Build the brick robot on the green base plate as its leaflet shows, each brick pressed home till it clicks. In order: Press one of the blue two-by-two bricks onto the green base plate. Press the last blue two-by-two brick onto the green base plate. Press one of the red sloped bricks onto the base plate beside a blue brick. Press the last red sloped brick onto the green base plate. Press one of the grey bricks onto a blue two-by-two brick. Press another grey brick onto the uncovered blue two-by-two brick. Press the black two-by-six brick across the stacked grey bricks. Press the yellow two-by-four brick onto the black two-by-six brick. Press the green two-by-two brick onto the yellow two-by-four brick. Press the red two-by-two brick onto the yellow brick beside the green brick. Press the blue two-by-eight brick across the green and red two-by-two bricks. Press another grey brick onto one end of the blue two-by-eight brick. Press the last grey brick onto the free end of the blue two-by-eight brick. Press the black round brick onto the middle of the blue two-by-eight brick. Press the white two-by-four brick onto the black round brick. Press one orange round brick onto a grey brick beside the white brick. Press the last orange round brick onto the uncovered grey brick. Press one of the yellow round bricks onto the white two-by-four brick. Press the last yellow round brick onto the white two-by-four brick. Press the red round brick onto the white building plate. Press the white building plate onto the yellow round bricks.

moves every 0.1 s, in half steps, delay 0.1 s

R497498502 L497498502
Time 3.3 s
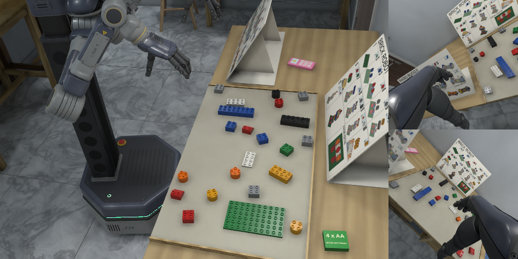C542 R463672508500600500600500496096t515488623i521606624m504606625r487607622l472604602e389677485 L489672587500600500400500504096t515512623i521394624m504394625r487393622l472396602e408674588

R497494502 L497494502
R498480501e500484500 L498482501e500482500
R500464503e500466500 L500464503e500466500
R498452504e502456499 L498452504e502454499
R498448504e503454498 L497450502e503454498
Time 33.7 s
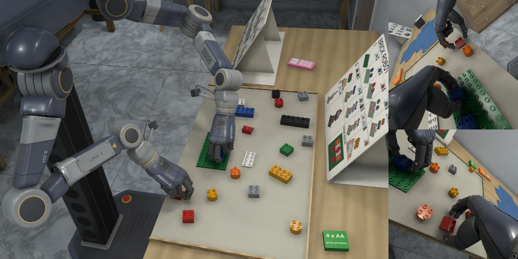C542 R464736446500600500594500465043t515517624i524576625m506576625r490540566l478539560e385683398 L497736482500600499528501596025t515474624i524434625m506434625r490458556l478458551e485671579

hold
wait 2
R500502500t500504500i500496500m500496500 L498512502t502474491i498512496m500513495
Rt500505500i500495500m500495500 L498510502t501491498i499504499m500505499
R500502500m500495500 L498508502t500501500i500499500m500499500
R498502500t500504500i500495500m500495500 L498506504t500502500i500498500m500498500
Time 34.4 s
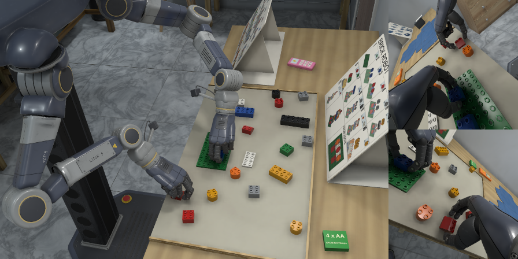C542 R464737446500600500594500465036t515521624i524572625m506572625r490540566l478539560e385683398 L497736482500600500528500596027t515475624i524433625m506434625r490458556l478458551e485671579

R498502500i500495500m500495500 L500502504t500503500i500496500m500497500
R498502500500502498500t500503500i500495500m500495500 L500498504t500504500i500495500m500496500
R498500500t500500501i500498500m500495500 L500478504500498500500t500508500i500491500m500491500r500500503l500502504
R498494502t500506499i499497499m500497499r500500499 L507458510500494500500t500505500m500491500r500501503l500501503e509476513
R498476502t502520495i499491497m500492496r500500497l501501498 L532456530500478500500i500497500m500495500r500502507l501502506e500472534
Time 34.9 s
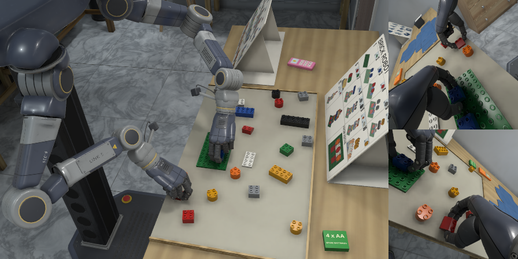C542 R464737446501600500593499464029t515522625i524567625m506566626r490540566l478539560e385683398 L498733483500600500527500596041t515482624i524425625m506426625r490458557l478459553e485668580

R500458506500494500500t503533488i498486495m500487493 L560466554500458500500m500500501r500501504l501500503e485478551
R511452523500474500500t503534487i498484495m500485493r500500497l501501497 L579482571500446500500t500499500m500502500l500500503e476486558
R525458541498452500500t503534487i498483495m499483493r500500497 L587494579500440500500m500501500r500500502l500500502e471492554
R533476552498436500500r500500497l501500498 L593498580500436500500i500500501e471492548
R536492558500428500500r500500497l500500498 L593498580500436500500r500500502e476492538
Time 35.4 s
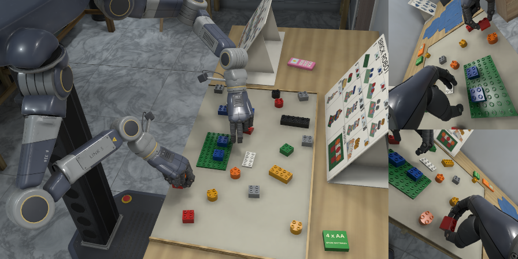C542 R468727452500600499599500489025t515526624i524566625m506566625r490540562l479540556e394679393 L517727500500600500482500598043t515482624i524424625m506424625r490459563l478460558e479664595

R536500560500424500500r500500497l500500498 L591500580500438500500r500500502l500500501e480494529
R536502560500424500500 L589500581500438498500e485494521
R538502560502424500500r500501497l500501498 L591498580502436498500
R538502560502424500500 L589498581502438500500r500500501l501501501
R533500554502432500500 L581498573500444500500
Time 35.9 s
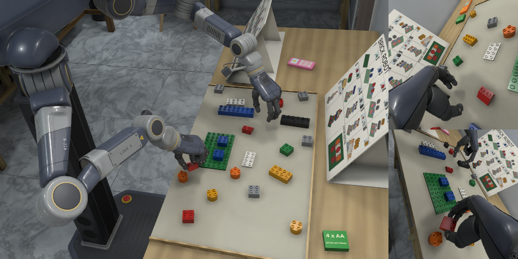C542 R479728469499600499582501558025t515525624i524566625m506566625r490540558l478540553e423660386 L543727522500600500429500571043t515482624i524424626m506424625r490459565l478460559e475663600

R531500548502440500500r500501498l500501498 L572498566500448498500e508498494
R529502544502442500500 L570498562502450498500e515494487
R529508542502446498500 L574496563502448498500e521496479
R528514538502452498500t504533487r499502499 L576498567500446500500e524496472
R518524525502466500500 L574502565500448500500e528496466
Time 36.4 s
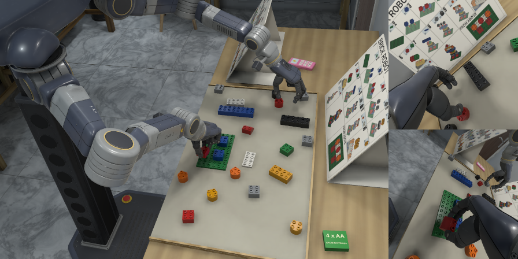C542 R487729482500600499538501592025t515525624i524566625m506566625r490541556l478542551e448644397 L564727541500600500404500527043t515482624i524424626m506424625r490459566l479461560e479662596

R505530512502482500500 L568506558502454498500e530496462
R498520502 L547512539502466498500
L523516521500480498500
L508510507
L500502500502498500500
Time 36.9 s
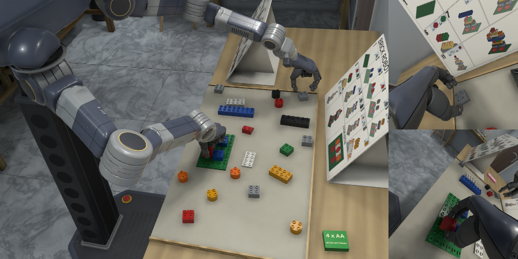C542 R489734485500600500526500596025t515526624i524566625m506566625r490543556l478542551e449649398 L578730553500600499400500495043t515482624i524424626m506424625r490459566l479461560e484662590

L496500498502500500500
hold
hold
hold
L498498498
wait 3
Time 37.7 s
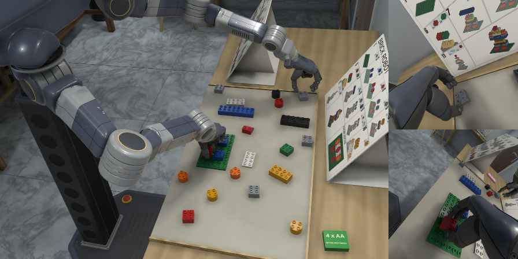C542 R489734485500600500527500596025t515526624i524566625m506566625r490543556l478542551e449650398 L578730552500600500400500495043t515482624i524424626m506424625r490459566l479461560e484662589

R502500498500498500500
R506502498
R504502500
R500502500
R498504500
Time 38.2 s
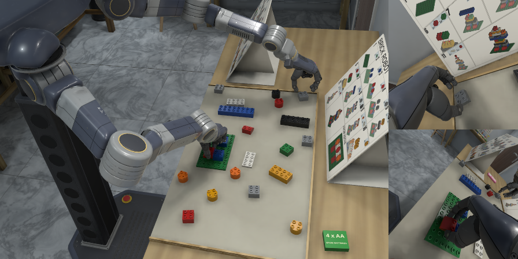C542 R490734484500600500526500597025t515526624i524566625m506566625r490543556l478542551e449651399 L578730552500600500400500495043t515482624i524424626m506424625r490459566l479461560e484662589

R498504498
R498506498
R498506500
R498508500
R498514500 L498498498
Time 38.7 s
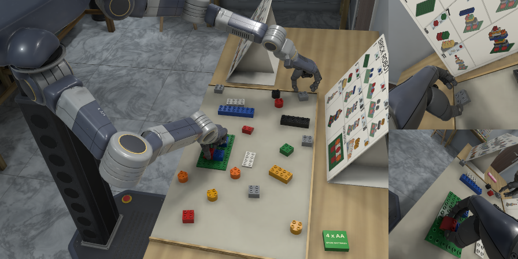C542 R490735484500600500526500597025t515525624i524566625m506566625r490543556l478542551e449652399 L578730552500600500400500495043t515482624i524424626m506424625r490459566l479461560e484662589

R498516500t505534487i497483494m500484494
R498518498
R498516498
Rt503534487m498484493
hold
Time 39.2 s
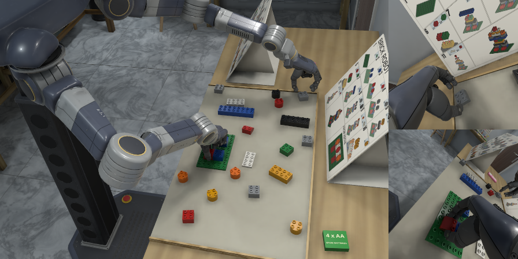C542 R490736484500600500526500597025t515525624i523565625m506565625r490543556l478542551e449653399 L578730552500600500400500495043t515482624i524424626m506424625r490459566l479461560e484662589

hold
R498514498t502518495i499492498m500492497
R498510498t501500500i501500500m501500500
R498508498t501499500i500502500m501502500
R498506498t500498500i500503500m501503500 L498498500
R498504498t500497500i500504500m500504500
R498498498t500493500i500509500m500508500r500499502l500499501
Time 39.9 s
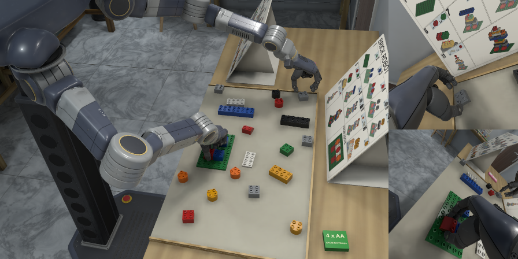C542 R490736485500600500526500597030t515523624i524568625m507568625r490543556l478542551e449653399 L578730552500600500400500495043t515482624i524424626m506424625r490459566l479461560e484662589

R498478500500502498500t500492500i500511500r501497503l500500503
R502458504500508498500t500495500i500508500r500498506l500499503
R513458511500524500500t500499500i500502500r500499504l501498506e525448510
R521470523500540500500t500502501i500499501r500500503e531454520
R526482528500548500500i500498501r500500502l500500503e517502519
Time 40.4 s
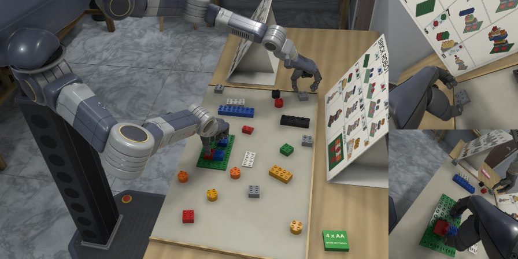C542 R494729487500600499542500591045t515516624i524577625m507575625r490540561l478539557e453643400 L578730552500600500400500495043t515482624i524424626m506424625r490459566l479461560e484662589

R530490532500554500500r500500502l500500502e499558514
R534496530500558500500i500499500r500500502
R540498532500564498500r500500502
R546498537500574498500r500500502l501500501
R547498541500578498500r500500502e525564581
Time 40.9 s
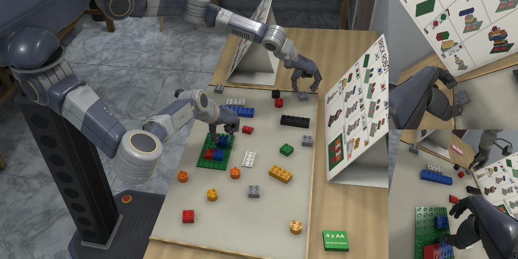C542 R504727496500600500585500553043t515518625i524576626m506575625r490540565l478539559e454662410 L578730552500600500400500495043t515482624i524424626m506424625r490459566l479461560e484662589

R547500541500580498500e534544594
R549500543500580500500e539530606
R547500541500580500500e539518618
R543500539500576498500e533504618
R540502536498568498500
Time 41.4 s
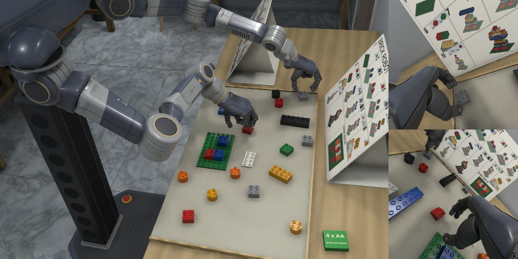C542 R518727508500600500598500482043t515518625i524576626m506575625r490540566l479539560e464668438 L578730552500600500400500495043t515482624i524424626m506424625r490459566l479461560e484662589

R530510528498554500500
R517518517500536500500
R506518508500520500500
hold
hold
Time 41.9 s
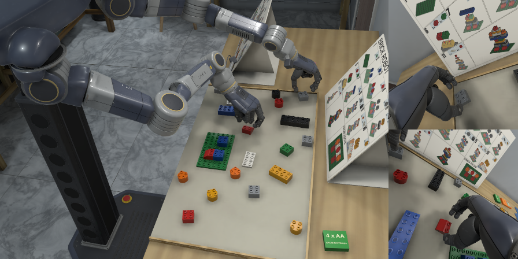C542 R523730513500600499588500453043t515518625i524576626m506575625r490540566l479539560e465668455 L578730552500600500400500495043t515482624i524424626m506424625r490459566l479461560e484662589

R498498498
hold
R498508498
R500522498
R498528498
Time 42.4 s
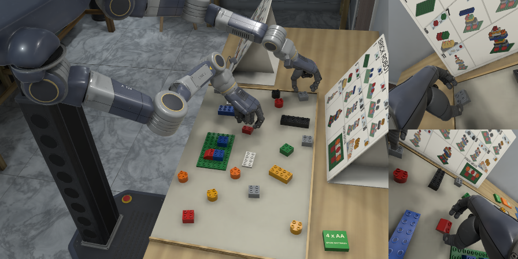C542 R523733512500600499588500453043t515518625i524576626m506575625r490540566l479539560e465669455 L578730552500600500400500495043t515482624i524424626m506424625r490459566l479461560e484662589

R498524498502500498500
R498516498
R498506498
R496500498500500500500
hold
